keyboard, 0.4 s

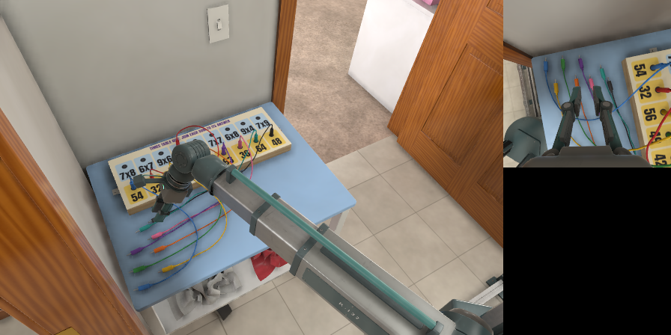R -234 888 554, -46 87 -16, -33 0 95, 21. Base. Camera 1030, 2 78 63, 100 -2 0

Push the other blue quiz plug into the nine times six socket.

> d8 f40 s81 k5 e1 j14
